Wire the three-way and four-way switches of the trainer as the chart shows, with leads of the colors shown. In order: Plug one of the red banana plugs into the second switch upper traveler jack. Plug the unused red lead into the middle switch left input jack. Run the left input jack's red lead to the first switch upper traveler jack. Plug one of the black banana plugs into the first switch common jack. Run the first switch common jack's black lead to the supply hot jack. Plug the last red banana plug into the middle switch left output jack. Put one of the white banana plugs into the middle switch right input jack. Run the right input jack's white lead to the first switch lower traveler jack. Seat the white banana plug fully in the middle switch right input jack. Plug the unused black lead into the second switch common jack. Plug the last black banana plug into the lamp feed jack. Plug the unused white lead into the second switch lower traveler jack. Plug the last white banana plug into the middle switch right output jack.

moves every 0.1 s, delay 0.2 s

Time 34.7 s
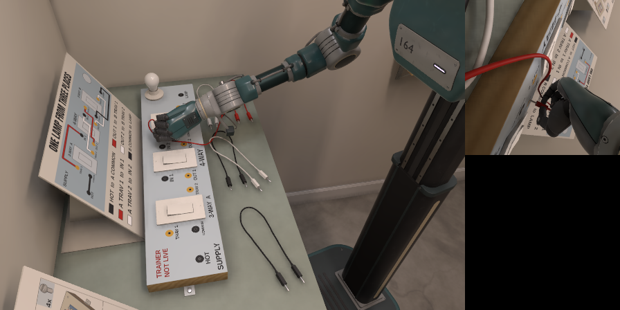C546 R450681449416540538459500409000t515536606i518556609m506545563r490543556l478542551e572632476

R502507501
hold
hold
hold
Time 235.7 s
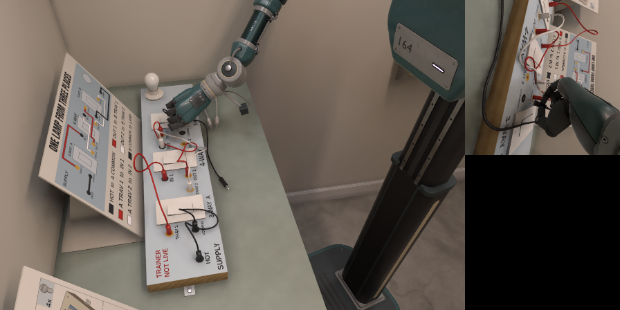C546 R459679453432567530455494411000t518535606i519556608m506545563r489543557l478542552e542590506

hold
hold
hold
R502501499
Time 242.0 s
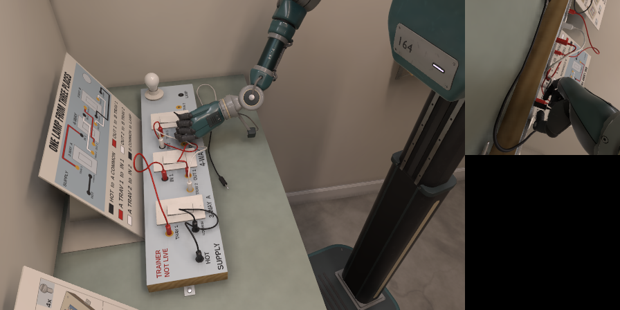C546 R464682452417540538456494411014t517527606i518567608m506544574r490541565l478539559e549603501

R518491491499500496500r500499501
R521488490497500494500
R522485490495500491500
R518482492495500489500
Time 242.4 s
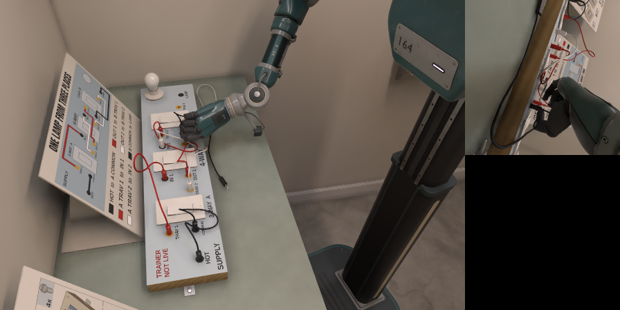C546 R470679449419544538455495411013t518528607i518566608m506544574r490540566l478539559e549598504

R512480494496500490500
R507487496497500494500
R503495498
hold
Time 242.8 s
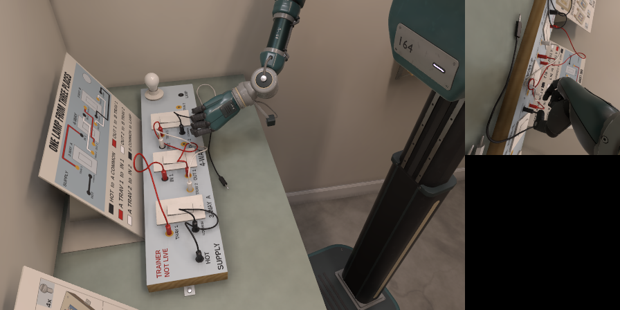C546 R477672446426557534455495411013t517528607i518566608m506544574r490540566l478539559e546588508

hold
hold
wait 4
R506495499500500499500t499494501i499505500
R512489498498501498500t498489502i498511500
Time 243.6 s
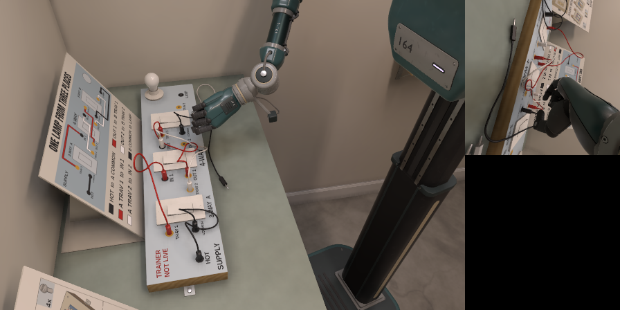C546 R477672446426558534455494411013t517528607i518566608m506544574r490540566l478539559e546588508

R522482496493503495500t497487505i498515506
R529478492488506491500t497485512i498517515
R528485485482510486500t499484515i499517516
R523496479476514481500t500481511i500517509
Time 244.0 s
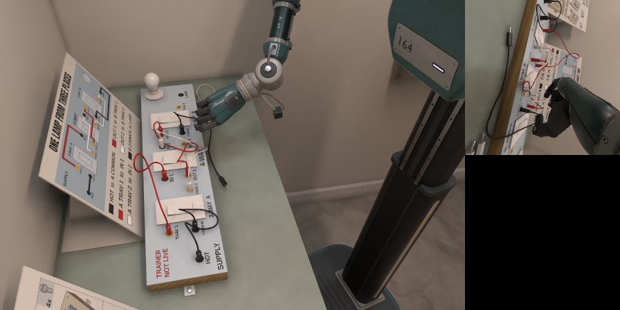C546 R484667445430564531452491413031t515516610i515580612m506544574r490540566l478539559e544579510

R519505475474516479500t504481504i501514502
R516508474475517478500t502486500i501510499
R515509473476519478500t500493499
R515509473477520478500t498497499i500502499
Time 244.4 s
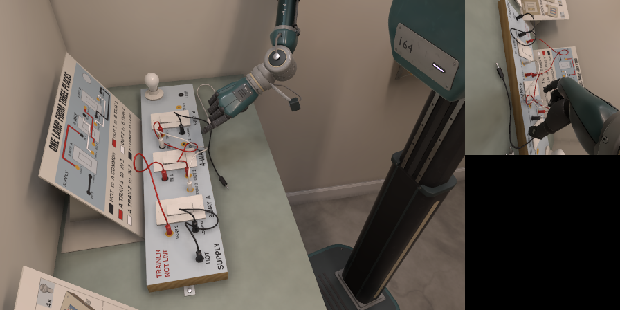C546 R494667435456588517432479430066t516493624i515602625m506544574r490540566l478539559e544580510

R515510472479521478500e505522494
R515512473480522478500e505524493
R514518476483522480500i500503499e509529491
R512523481486519483500e511529490
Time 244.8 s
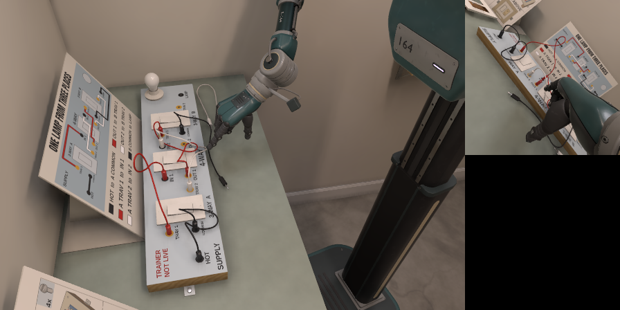C546 R501672423489599493409487460070t515488623i515602625m506544574r490540566l478539559e547590507

R508522487492512490500
R505517494497505496500
R502510499
R501503500500500500500
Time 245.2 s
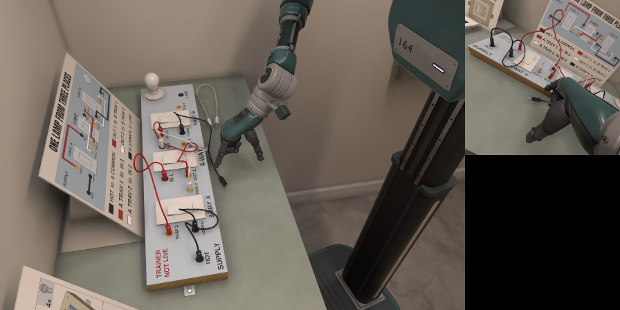C546 R506681416506597477401502484072t515488623i515604624m506544574r490540566l478539559e551601504

hold
hold
hold
hold
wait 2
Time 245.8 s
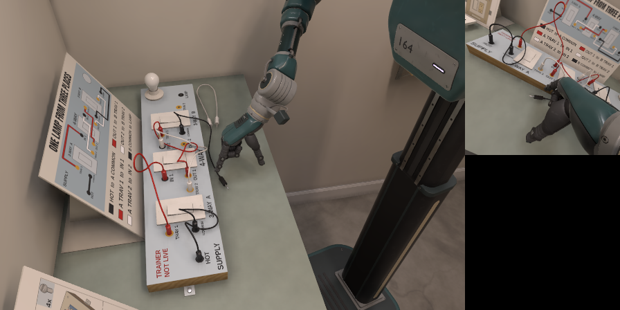C546 R506682416506597477401502484072t515488623i515605624m506544574r490540566l478539559e551601503

hold
hold
hold
R500501499
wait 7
R501509500
R501517499
R499518499
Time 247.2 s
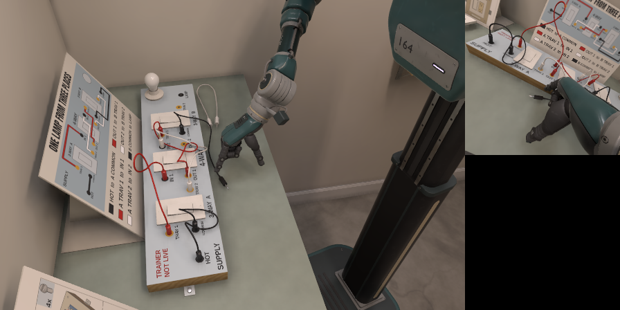C546 R506683416506597477401502484072t515488623i515605624m506544574r490540566l478539559e552602503

R497514499
R497510498499500501500
R500508499
R504506500500500500500
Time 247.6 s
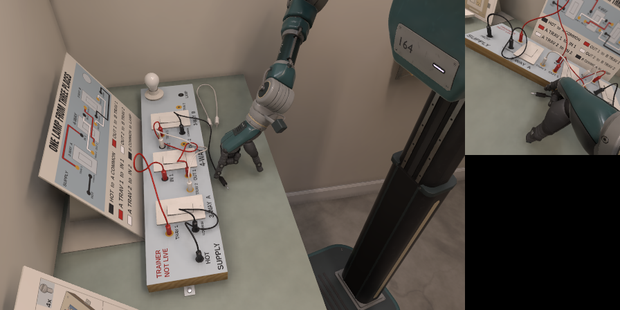C546 R505690416506597477401502484072t515488623i515605624m506544574r490540566l478539559e554606501

R507505501
R512503501
R516502502
R519501503e508496505
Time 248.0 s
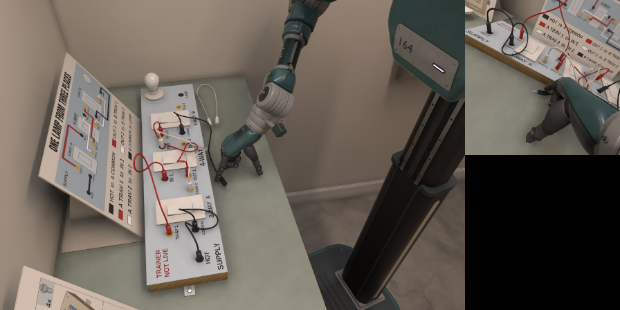C546 R507693416506597476401502484072t515488623i515605624m506544574r490540566l478539559e556607501

R519501503e508495505
R516500502
R512500501
R507500500
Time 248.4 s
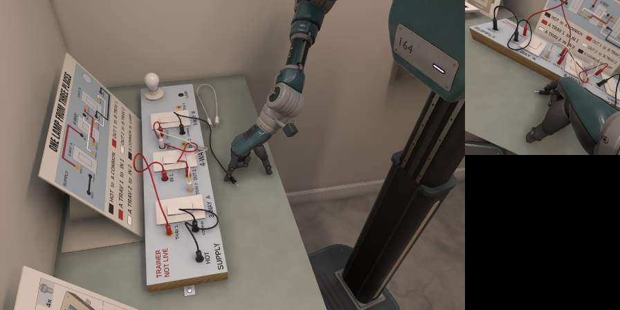C546 R514693418505597476401502484072t515488623i515605624m506544574r490540566l478539559e560606502

hold
R501500499
hold
hold
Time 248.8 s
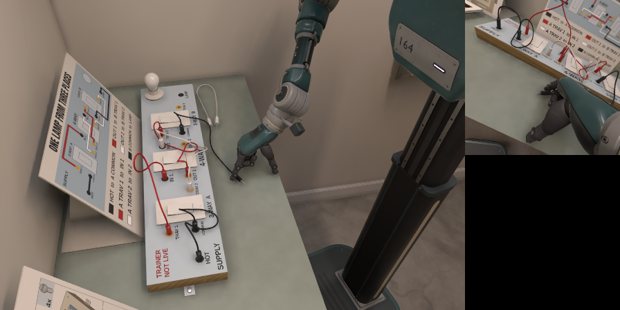C546 R516693418505597476401502484072t515488623i515605624m506544574r490540566l478539559e561606502

hold
R501492500t500509502i500497501
R501486500t500514501i500491501
R498488500t500515500i500488501
R496495500t500512494i500488498
R494499500t500511488i500489491
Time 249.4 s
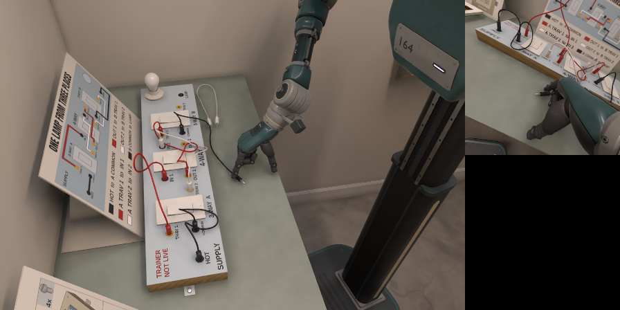C546 R517690418506597476401502484058t515498624i515598626m506544574r490540566l478539559e559603504

R494500501t500511484i500487483
R494499501500500501500t501510488i501489485
R495499501t501512493i501490491
R495499501t501510498i501490498
